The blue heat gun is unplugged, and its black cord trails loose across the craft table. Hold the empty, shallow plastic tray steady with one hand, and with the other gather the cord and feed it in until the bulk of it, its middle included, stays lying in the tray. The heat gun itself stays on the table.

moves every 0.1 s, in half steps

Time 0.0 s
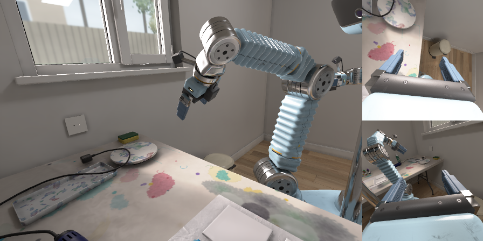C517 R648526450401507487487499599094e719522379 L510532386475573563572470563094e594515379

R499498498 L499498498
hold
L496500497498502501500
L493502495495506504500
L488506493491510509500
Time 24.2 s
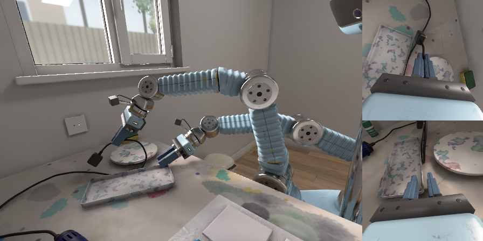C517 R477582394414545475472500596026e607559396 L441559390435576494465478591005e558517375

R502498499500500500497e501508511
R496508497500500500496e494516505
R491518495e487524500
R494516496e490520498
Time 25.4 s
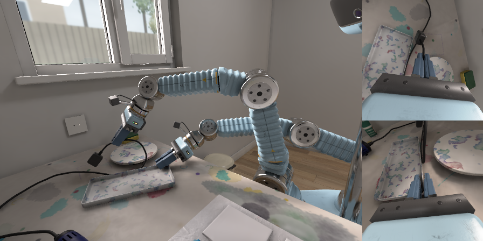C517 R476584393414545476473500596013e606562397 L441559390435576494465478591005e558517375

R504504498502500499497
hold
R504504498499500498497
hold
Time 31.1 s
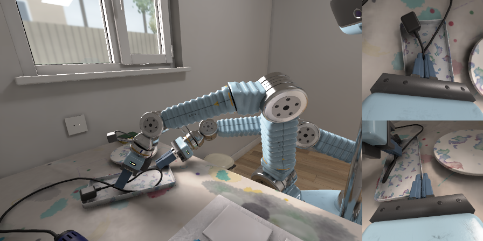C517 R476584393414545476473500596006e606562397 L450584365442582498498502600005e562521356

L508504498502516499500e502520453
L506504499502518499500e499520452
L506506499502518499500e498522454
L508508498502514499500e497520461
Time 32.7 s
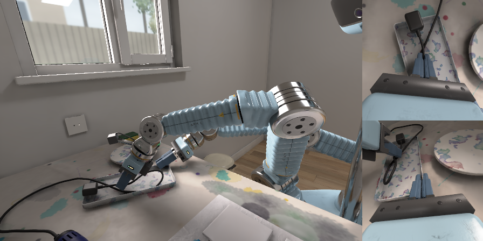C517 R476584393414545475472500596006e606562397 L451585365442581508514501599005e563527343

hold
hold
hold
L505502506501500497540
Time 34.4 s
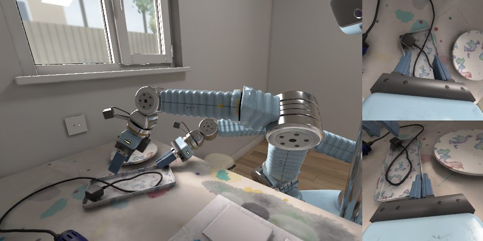C517 R476584393414545475472500596006e606562397 L452567367443582508514500599056e561531338

L503496501
L502498499500498500500
L499500498504494498500
L498502496509486496500e490504498
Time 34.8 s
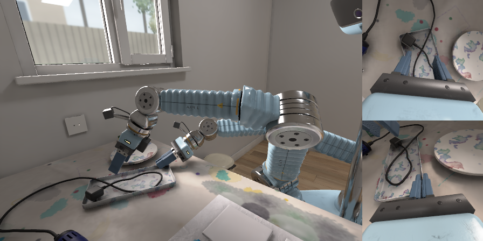C517 R476584393414545475472500596006e606562397 L452567366444582508512499599056e561531338

L496504497513480494500
L496506495516474492500e483504502
L495508494522466490500e480506501
L492510493525460488500e477506502
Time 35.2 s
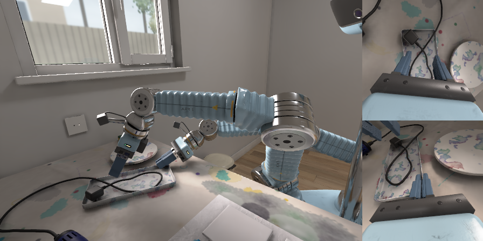C517 R476584393414545476473500596006e606562397 L450569365447585508493486599056e557531338

L489512492527454487500e474506506
L490514494528446484500e470506508
L490514494530440483500e469508508
L490514494532436483500e468508511
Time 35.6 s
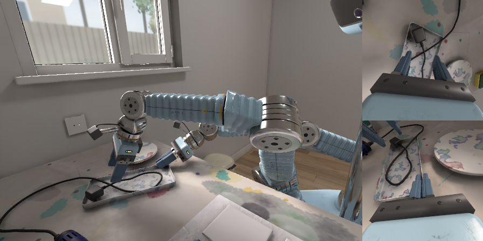C517 R476584393414545476473500596006e606562397 L448572364454588507455470584056e552533340

L491514491533430482500e467508514
L490512494531424481500e465508515
L492510497529422482500e464508517
L492510497529418482500e465508519
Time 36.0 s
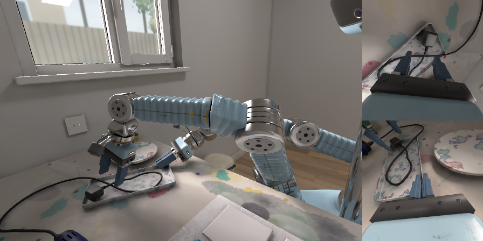C517 R476584393414545476473500596006e606562397 L446576362463593505416464540056e545534343

L494508496529416482500e465508519
L496506500527414483500e466508521
L496504502524412484500e467508523
L496500502521414483500
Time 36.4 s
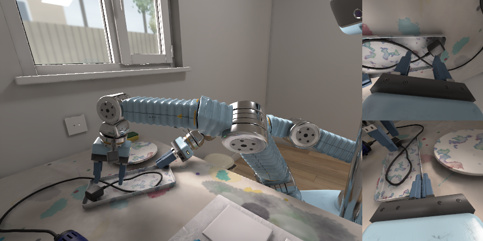C517 R476584393414545476473500596006e606562397 L444578362471596504405473483056e538536347

L497496504519416484500e467508525
L498494505516416488500
L501494506514416489500e475506521
R503504501500500500500 L502490508513422489500
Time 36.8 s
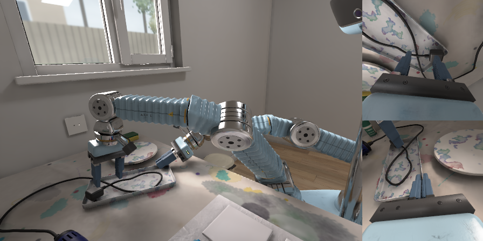C517 R476584393414545476473500596006e606562397 L443577363480598502432487428056e533536352

L502488508511426490500
L503486510508430494500e479506521
L504484509506434495500
L505486506506442495500
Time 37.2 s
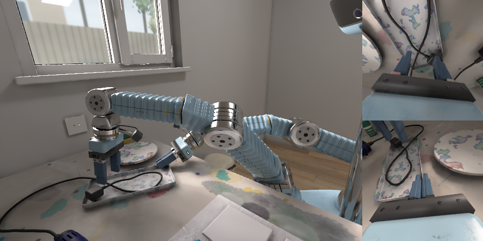C517 R476584393414545476473500596006e606562397 L443575365486599500484497401056e529537357

L503486507506448495500
L503488507505454497500
L505488506504462498500
L504488505502472499500
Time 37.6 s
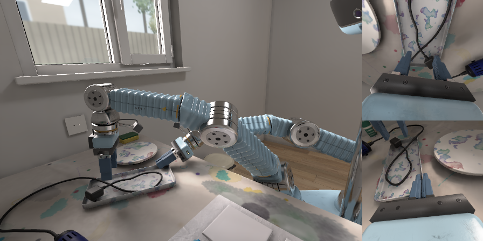C517 R476584393414545476473500596006e606562397 L444573366489599499518501402056e527537360

L504490503502478499500
L503494501501486497500
L503496501500494500500
L503498501500498500500
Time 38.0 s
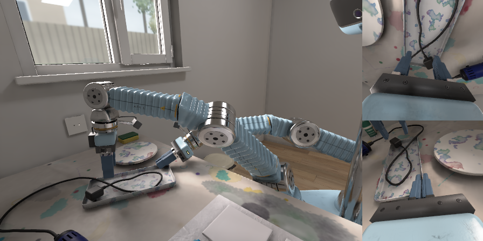C517 R476584393414545476473500596006e606562397 L444572367490599499529502404056e527537361

hold
hold
hold
L500522500501502497500
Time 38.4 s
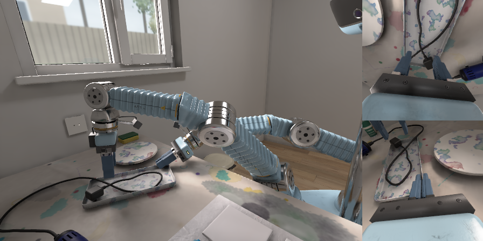C517 R476584393414545476473500596006e606562397 L444572367490599499529502404056e526537361

L500548500501506493500
L500562500500506491500
L502556499501504493500
L502546499
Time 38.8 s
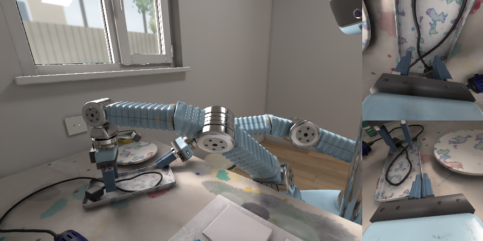C517 R476584393414545476473500596006e606562397 L444584367495600499526501403056e525540358

L502530499
L503512501500500500500
L502504499
L502504499502500499494
